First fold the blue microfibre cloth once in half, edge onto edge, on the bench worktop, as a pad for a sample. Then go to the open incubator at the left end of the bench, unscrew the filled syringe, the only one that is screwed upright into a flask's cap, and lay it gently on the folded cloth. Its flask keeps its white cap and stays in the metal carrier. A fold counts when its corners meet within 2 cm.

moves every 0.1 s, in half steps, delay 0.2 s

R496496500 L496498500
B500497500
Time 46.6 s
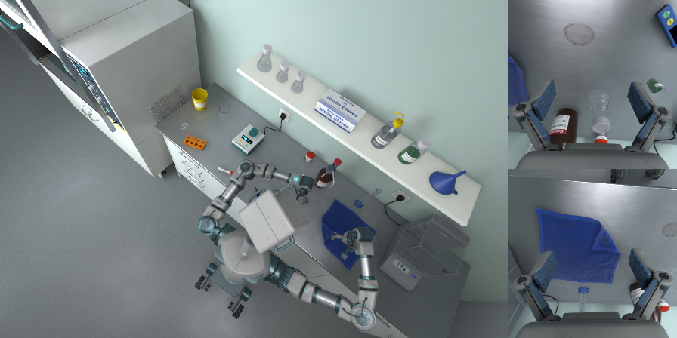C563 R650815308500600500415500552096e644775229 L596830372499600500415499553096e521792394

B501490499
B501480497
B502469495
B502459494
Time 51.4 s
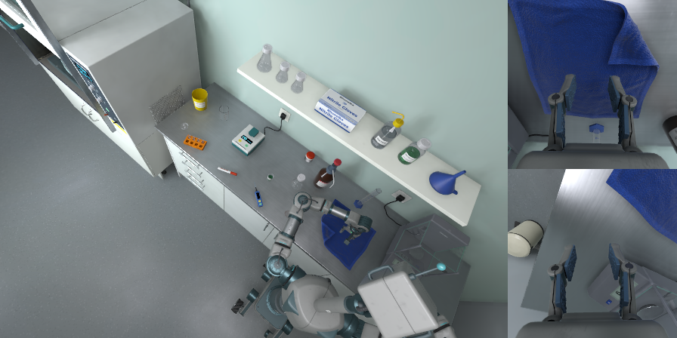C563 R700839272502600503518496598046e717756197 L671844328503600497426504568045e596803357

R456528531504538500496e517514562 L479516514498502498496
R456534531504538500500e517518564 L479520516498504498500
R458538531502536500500e517522569 L479524516
R458544529502536500500e516528573 L479532514500502500500
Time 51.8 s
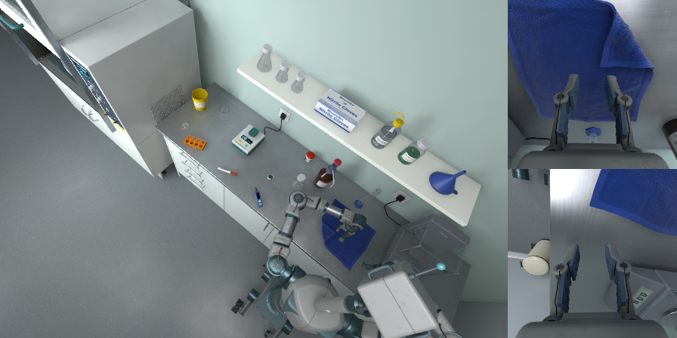C563 R693845278503600504541495591037e719757207 L668848330504600497428505569037e592805359

R462548527502534500500e517532571 L481534513498502500500
R468542522502528500500e516534559 L485528511
R477530516502520500500e515532543 L487520507500502500500
R487514507502510500500e510522523 L492508503
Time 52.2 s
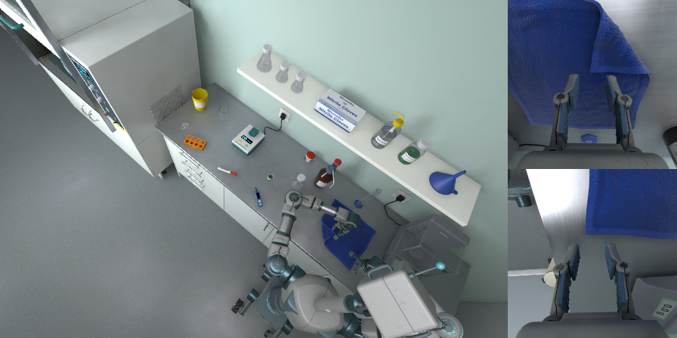C563 R684856284504600503564495576037e722764225 L664856334504600495429506570036e586811362

R494502500502504500500
hold
hold
hold
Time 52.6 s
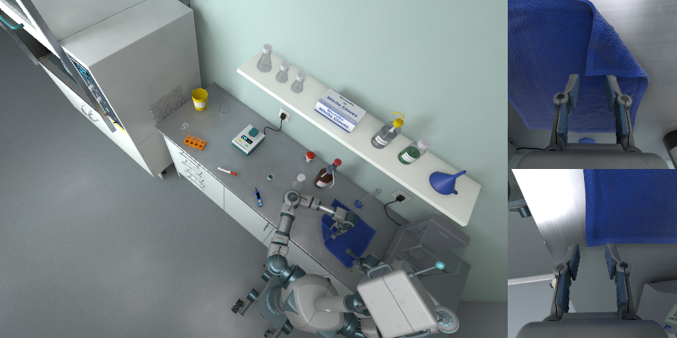C563 R682858285504600504568494573037e723766228 L663857335504600496429506571036e585811362

hold
L498496498
R498494498 L498494496
hold
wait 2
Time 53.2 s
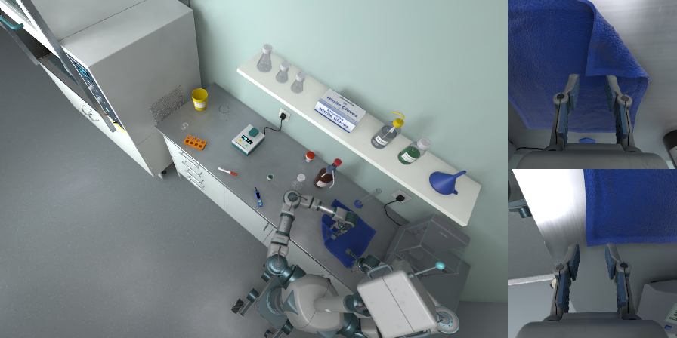C563 R682858285504600504568494573037e723766227 L663857334504600496429506570036e585811362

R500506498 L498506500500502498500
R500518496 L500518500500504498500
R500530496 L502530500500504500500
R502538496 L502540500500506500500
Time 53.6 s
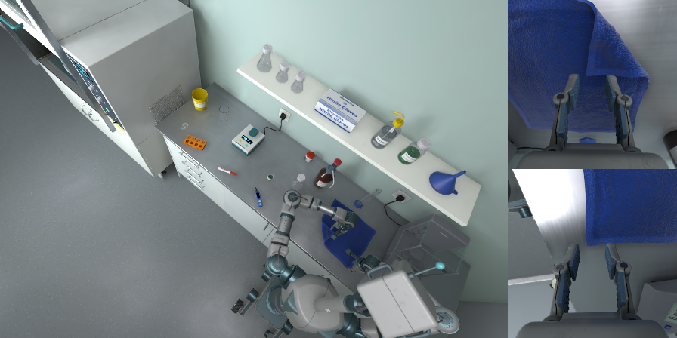C563 R683858285504600504568494573037e724766227 L663858334504600496430506571036e585811362

R502540494 L502542500500506500500
R500534494 L500536500500504500500
R500524496 L498524498
R498514498 L498516498
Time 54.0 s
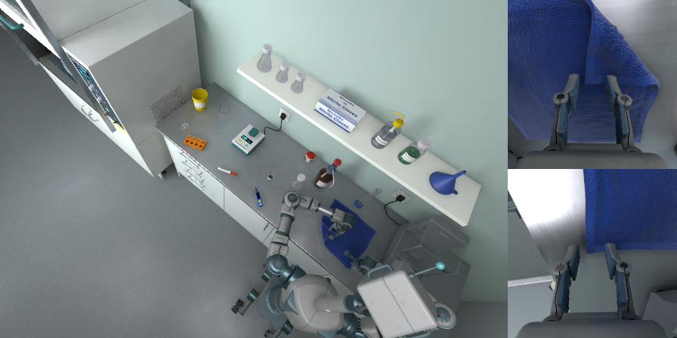C563 R683866285504600504568494573037e724769231 L664866335504600495433506574036e586816362

R498508498 L498510498
R498504498 L498506498
R498504500
R498502500 L498500500
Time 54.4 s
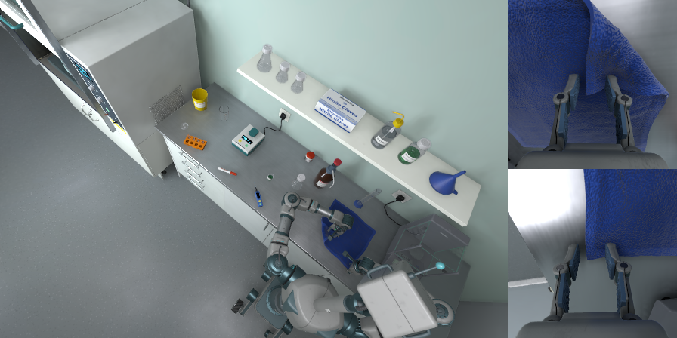C563 R684871284504600504568494573037e725772233 L664870335504600495433506574037e586818362

hold
R498500500
hold
hold
R500500500500500502491 L496500502500500500491
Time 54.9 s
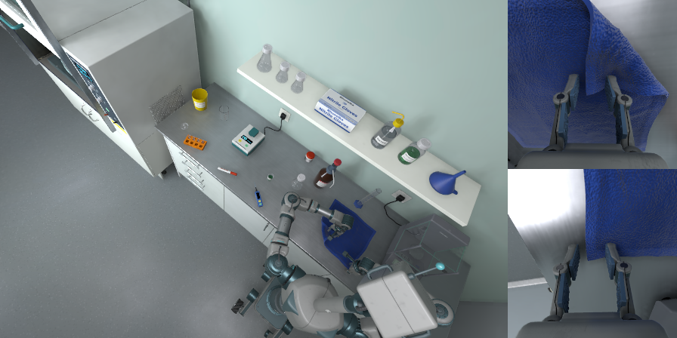C563 R684871284505600504568494573037e726772233 L664870335504600496433506574037e586818362

R504498504 L494500504
R506500506500500500483 L492500505500500498484
R506500506 L491500507
R506500506498500500490 L491500507498500500490
R506500506 L491500507
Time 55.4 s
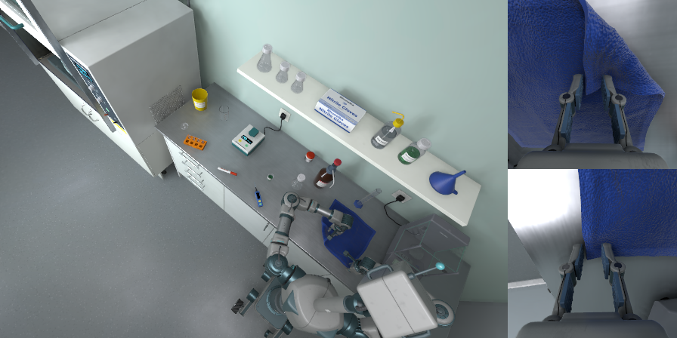C563 R685871285504600505568494573020e726772232 L663870335504600496433506574020e585818362

R506500504500500500494 L492500505500500500494
R504500504500500500495 L494500506500500500494
R502500502 L496500504
hold
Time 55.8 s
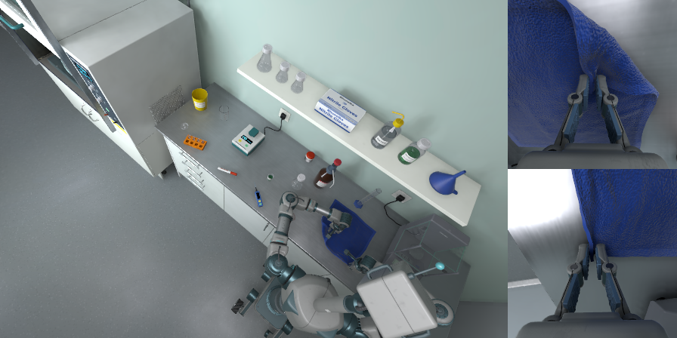C563 R686870287504600505568494573006e726772232 L662870337504600495433506574005e583818363

R500498500
R500498500500500500490 L498500500500500500490
hold
hold
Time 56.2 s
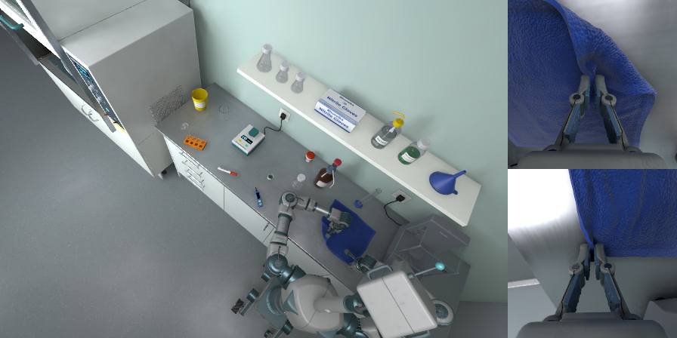C563 R686870287504600504568494573005e726773233 L661870337504600495433506574005e582818363

R502490502e512516495 L498490502500492500500
R506482506e517520487 L496482506500484500500
R509472511502500500500e515518485 L495472510500476500500
R511466511e509508483 L495466510500470500500
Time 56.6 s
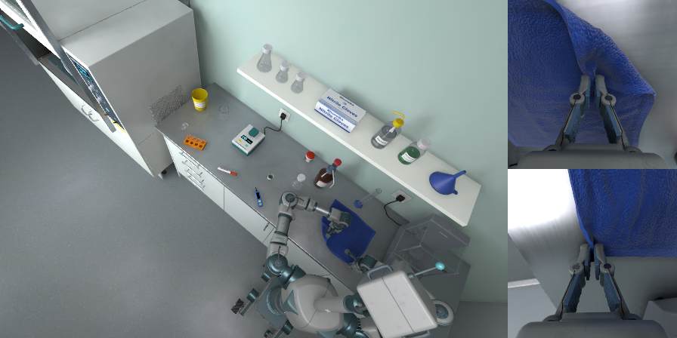C563 R687869288504600504568494573004e728775231 L661869338504600495430506572004e582818363

R511462513502500500500 L495460512500466502500
R511462513502500500500 L493462514500466502500
R511462515504500498500 L495462514500466500500
R511464513 L495464514500464502500
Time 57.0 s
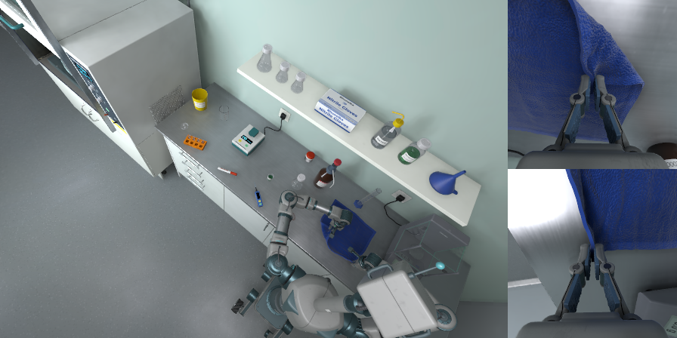C563 R689864290504600506568494573004e729775228 L661864340504600496418505557004e581815363

R511466513502500500500 L495466512500466502500
R513470515502500500500 L495470512500466502500
R515476515 L495476514500466502500
R515478515502500500500 L495478516500466500500
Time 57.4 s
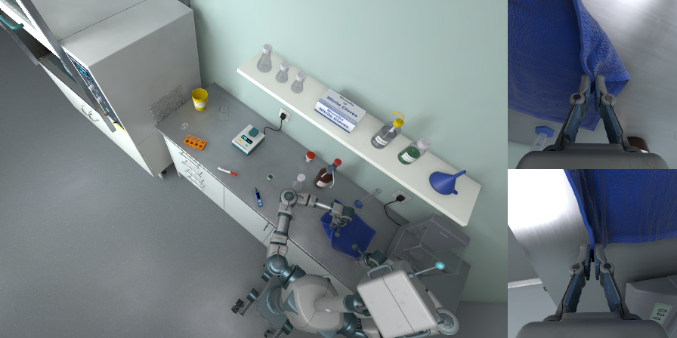C563 R692856293504600507568492573004e728773225 L660856343504600497406504535004e580811363

R515482517504500500500 L495482516500466500500
R513486515 L495486514500466502500
R515488515504500498500 L495488514500466502500
R515490517e506510506 L495488516502466502500
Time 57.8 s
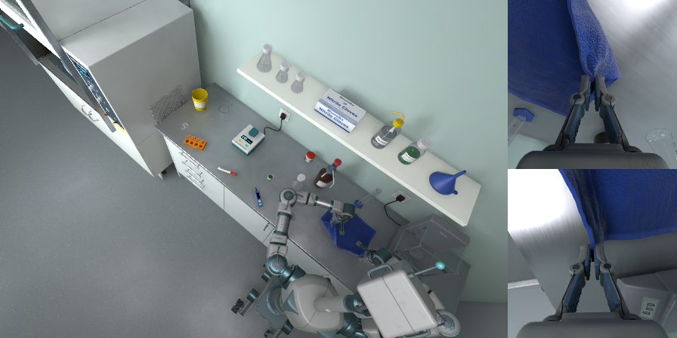C563 R696852297503599510568491573004e728772224 L659852347503600498400504507005e579808363

R515490517 L493488515502466502500
R515488517502498500500 L493488515500466500500
R515488517504498500500 L493490515500466500500
R515488515 L495488516500466502500
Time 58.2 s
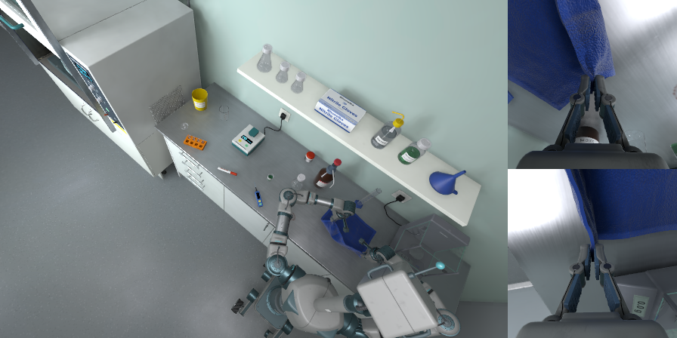C563 R699850301504599511568490573004e729773225 L659850350502600500401502485005e579807363

R515488515504500498500 L495488516500468502500
R515488517 L495488516500466500500
R515488517 L493488515500466500500
R513488517502500500500 L493488515500466502500
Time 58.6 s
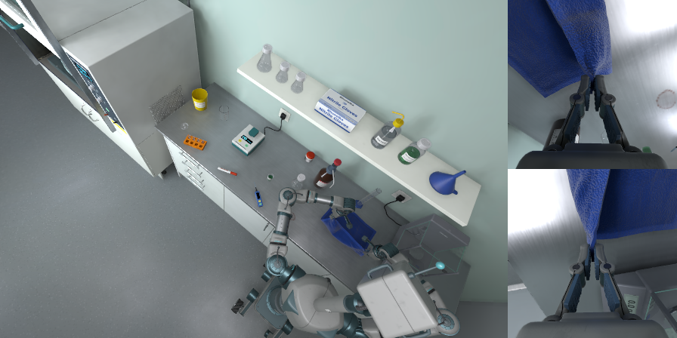C563 R703848304503599513567488573004e729774225 L658848354501600500408501461005e578806363

R515488515504500500500 L495488516500466502500
R515490515 L495488516500468502500
R513490513 L495490512502472500500e500492500
R509490511502500498500 L495492510502476500500e498490498
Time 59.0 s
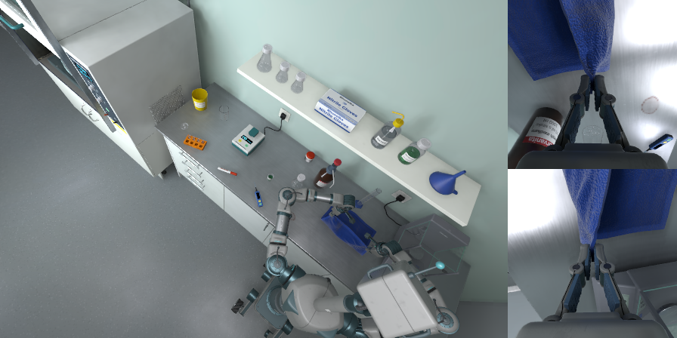C563 R707846309503599515567487573004e729774226 L657846358500600500422500437005e577804363

R504494504
R500496500 L498496500500496500500
hold
hold
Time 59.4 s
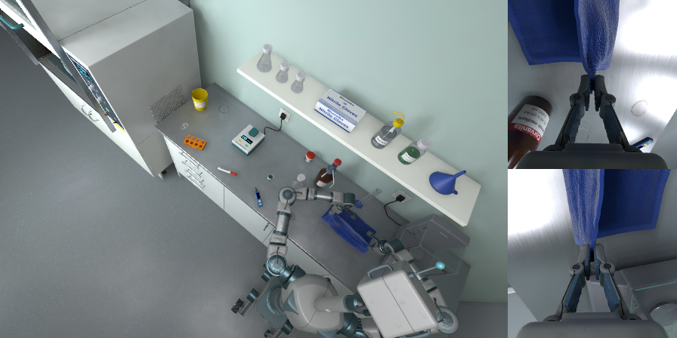C563 R708845311504599516567486573004e729774227 L656845360500600501431500427005e577803363

hold
hold
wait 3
R515508517508498495500 L511508515508496499500
R533518537517496489500 L524518532516494499500
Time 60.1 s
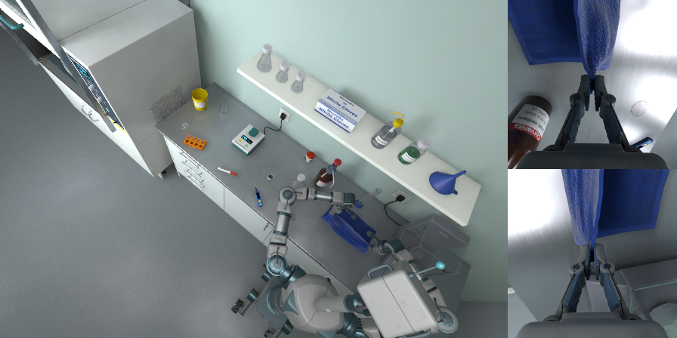C563 R708845311504599516567486573004e729774227 L656845360500600501432500427005e577803363

R546528550521494486500e511526515 L535526543522492498500
R552530556525492482500e511530517 L539530547526492496500
R552532556525492482500e509528519 L538534549528492496500
R548534552523494484500e508532523 L539536547526494496500
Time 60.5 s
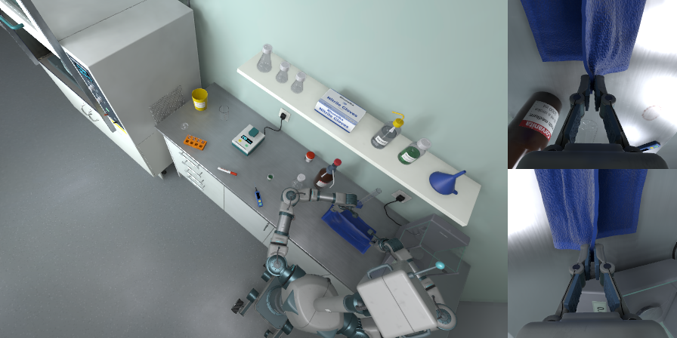C563 R716850319510596527563473572004e730776229 L662850367500599512435510425005e581803362

R543538545519496487500e506530525 L535536543518494497500
R535542539515496491500e504530528 L527540536512496497500
R528542530e504532528 L522542530508498499500
R520538524 L518540523
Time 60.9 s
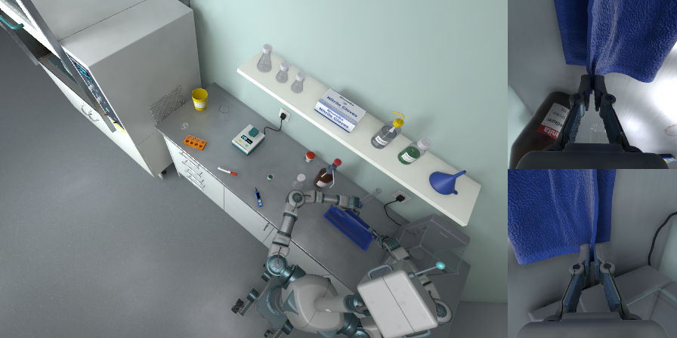C563 R726858330518589541557457570004e731782233 L670858377500596527438521424005e589806360

R517534519 L515536519502500498500
R513530515e502530522 L511528517
R506516506e503524512 L505516510
hold
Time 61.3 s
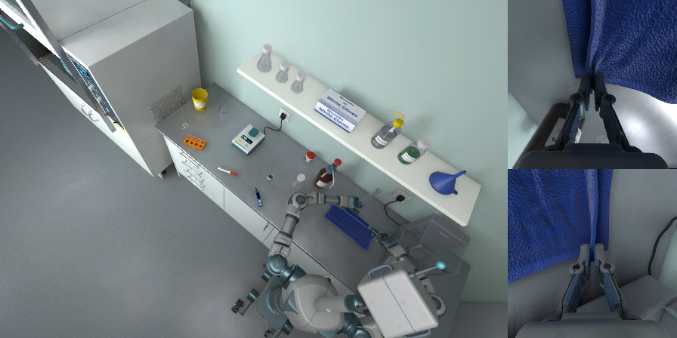C563 R731867336519588543556455569004e731788238 L675867382501596529439523424005e593810359

R498498498
hold
hold
hold
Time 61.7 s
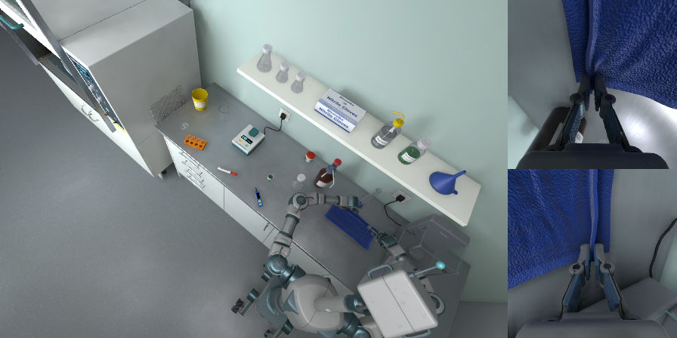C563 R732868336519588543556454569004e732790239 L675869383501596529439524425005e594812359

hold
L496498500
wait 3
R502498502500500498510 L500498502502500500510
R506496506500500498516e501514508 L504498506502500500515
R507494509e503520508 L505496510
R507494509500500500518e501516510 L507494509500500500517
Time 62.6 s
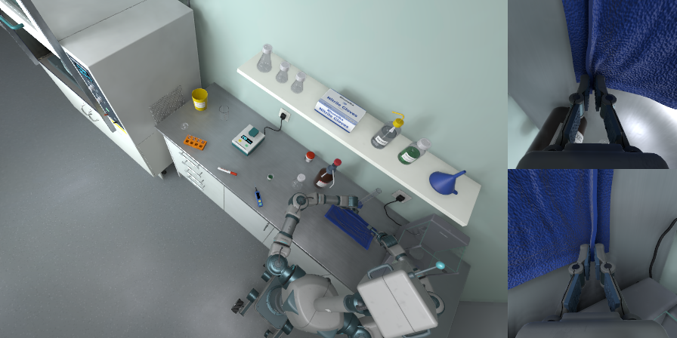C563 R732868337519588543556454569009e732790239 L676869383501595530439524425010e595812359

R505492508e499512512 L506492506
R504490506500500500509e499510508 L504488506500500500508
R502482504e500506506 L502480504
R498474500 L498470500
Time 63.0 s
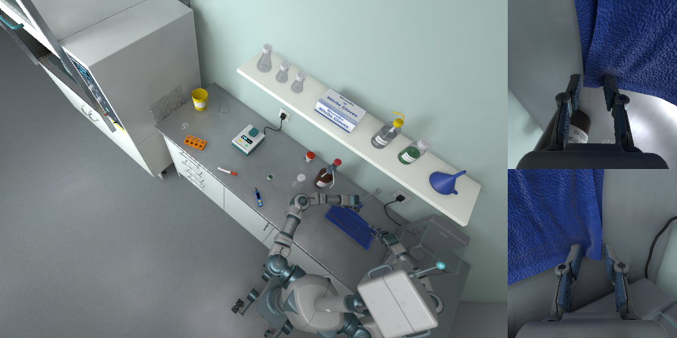C563 R734867339519588543556454569036e732793240 L677868386501596530439524425036e597812358

R493456491 L493456489
R485444483 L487444481
R478434476 L484434475
R474434474 L482434471
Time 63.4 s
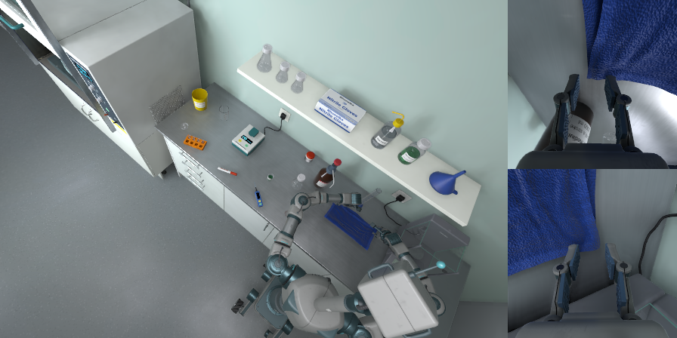C563 R733859338519588543556454569036e732789237 L677860384501595530439524425036e596807358

R476444474 L484446473
R482460479e501492486 L486462479
R489478489e500498496 L491478487
Re500502504 L496492496
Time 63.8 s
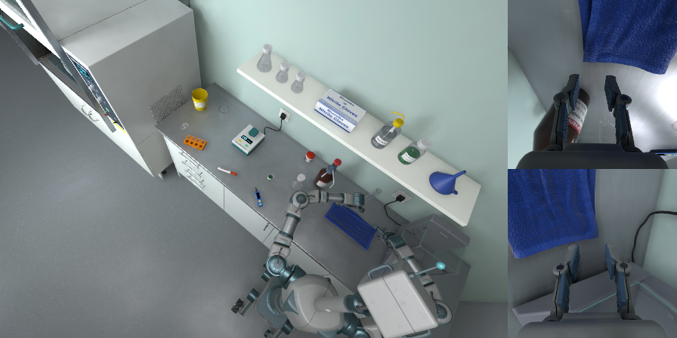C563 R729848332519588543555454569036e732783231 L674848379501595530439525425036e593802359

hold
hold
R489492481498492500500 L481494489500512500500
R479488462494482498500 L464490475502524502503
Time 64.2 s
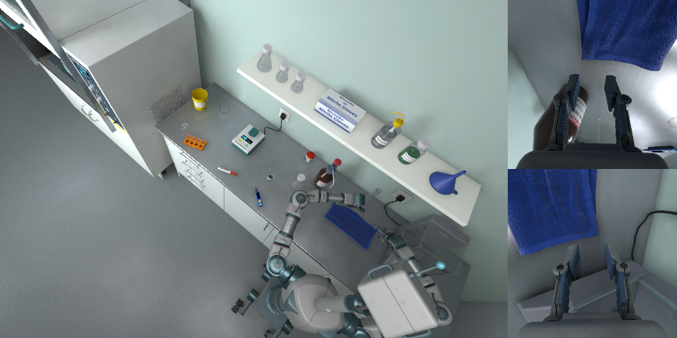C563 R728847332519588543556454569036e732783231 L674848379501595530439524425036e593801358

R470486450492476495500 L448488466504530504500
R466486445490472495500 L445488464502534506500
R466486445488470497500e509504465 L443488464502536506500
R468486443488470497500 L443488464502536506504
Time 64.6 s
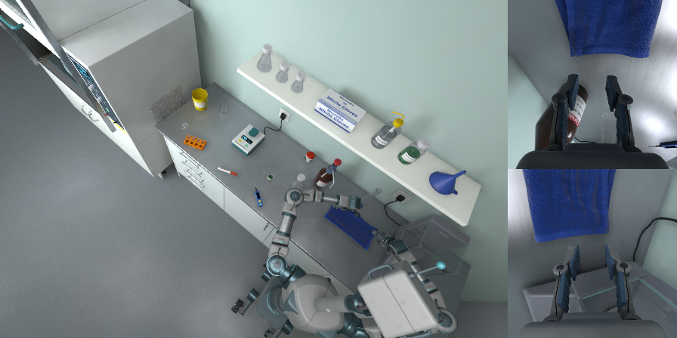C563 R723845323515590542542456579036e733781223 L665846372505595531424524440039e582800361

R468486443488470497500 L443488464502536506500
R468486443488470497500 L443488462502536506500
R468486443488470497500 L443488462502538506500
R468486441488470497500 L443490464502538506503
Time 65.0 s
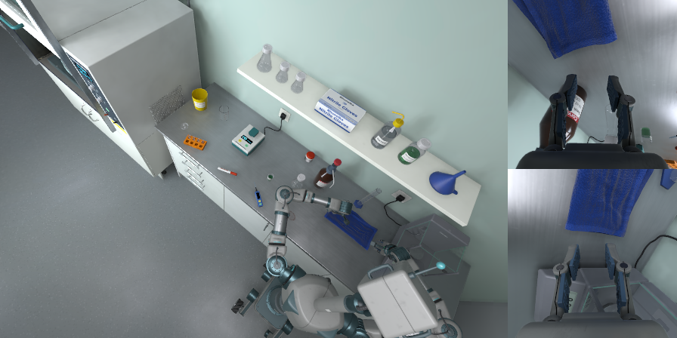C563 R718843312509592538525461589036e734781216 L654844366509595531411522460043e572800363

R468484441488472497500e502506470 L443490464501536508500
R468486441488472497500e502508474 L443488462503536508500
R468486443488470497500e500502474 L443488464502536506500
R470486442488470497500e500504474 L440488465502538506503
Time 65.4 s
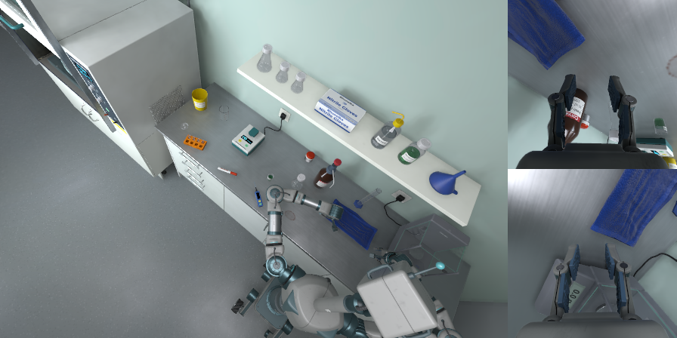C563 R711840300504595532504468595036e735782208 L642842358513595530403518486046e560799363

R474486442488470497500 L438490471502538506500
R478486442488470497500 L434490477502536506500
R484488443486470497500 L429490487502536506500
R488488443486470497500 L422490492503536508500
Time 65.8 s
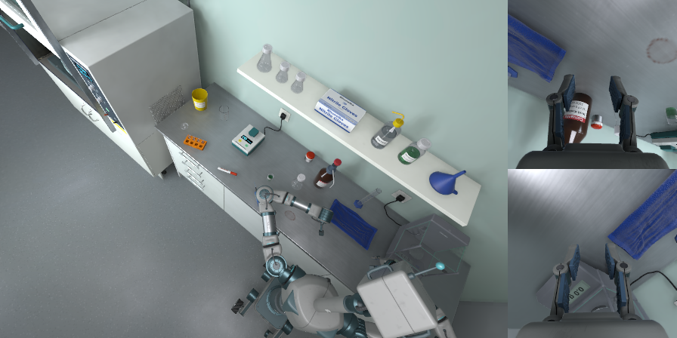C563 R706838288500597525482476595036e735783200 L630841351518595528402514514049e547800362

R492488441488470497500 L418490500503536508500
R496488442488470497500 L413490505504538506500
R503490440488470495500 L411492511502538506500
R504490442488470495500 L408492517501536508500
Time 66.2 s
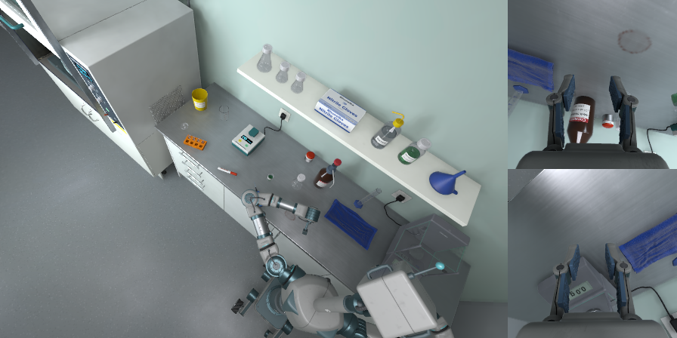C563 R704836274498599516458485589036e734785191 L611839350521595524410509544049e523804354

R507490440488470497500 L406492519503536508500
R508490442488470497500e500526472 L408492517504536506500
R508490442488470497500 L408492517504536506500
R508490444488472497500 L412492517504534506500
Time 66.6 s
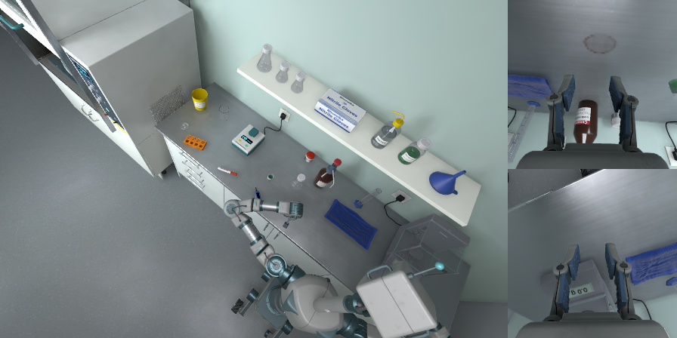C563 R705834263498600509441492580036e734788185 L594838353523595520423505564049e508809345

R506490452490476497500 L425492514502528506500
R505492462492482497500 L441494510502522506500
R504496478494490498500 L467496506502514504500
hold
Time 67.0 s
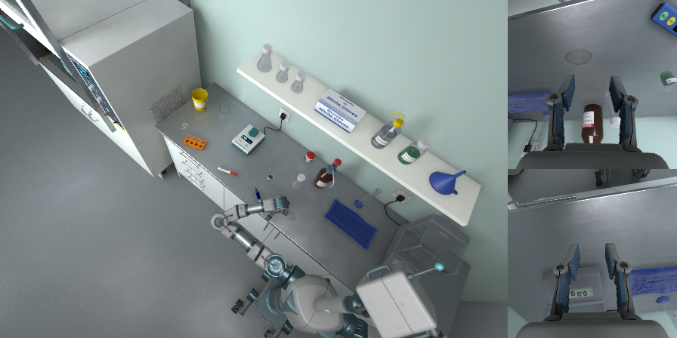C563 R707832252500600501426499567036e733794177 L576836357524596516442501581049e492815327

hold
hold
hold
hold
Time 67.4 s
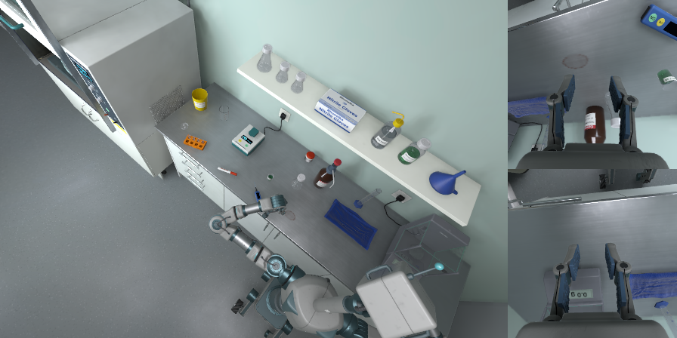C563 R707832251500600500425500566036e733794177 L574836357523596516443500582049e491815327

R500498496 L500496496
R500498496
hold
hold
